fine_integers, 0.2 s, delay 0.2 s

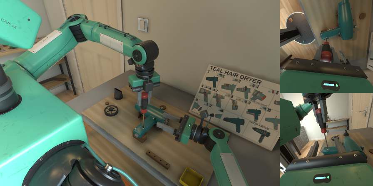R 471 -176 176, -17 99 0, 99 17 -1, 56. L 448 -89 245, 0 -1 -100, 89 -46 0, 29. Base. Camera 39 -394 651, 64 51 -58, 63 -77 2
47080,-17584,17601,-10848,-12784,-10752,5627,44838,-8871,24481,26828,16224,-127,2879,0,0,0

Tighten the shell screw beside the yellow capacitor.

47082,-17565,17627,-10830,-12782,-10759,5627,45078,-8843,24295,31245,2648,-138,9,-9,19,1
